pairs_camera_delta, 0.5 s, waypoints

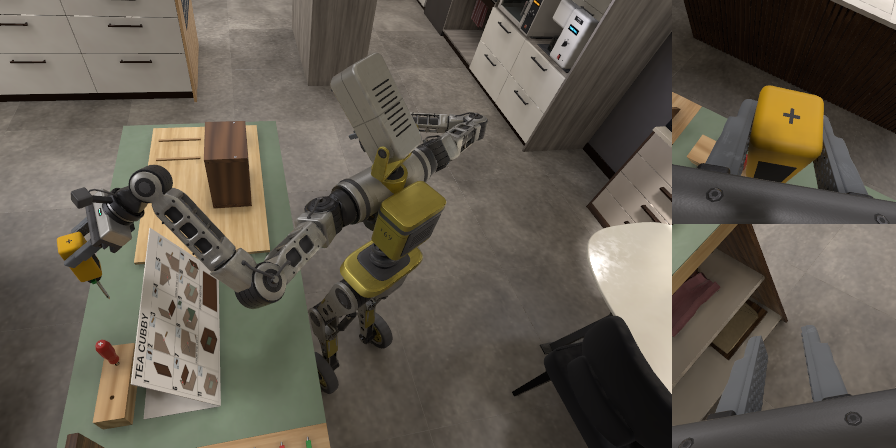R 76 -372 1650, -69 8 72, 53 -62 58, 29. L -502 51 754, -79 60 13, -46 -72 53, 42. Base. Camera 2019, 11 -63 -77

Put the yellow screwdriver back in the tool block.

R: position x=+0 y=+0 z=+0 | L: position x=-19 y=+117 z=-24 rotation rx=+3.5 ry=-21.2 rz=-25.6 grip=-10 | base forward=+0 left=+0 turn_left=+0.0
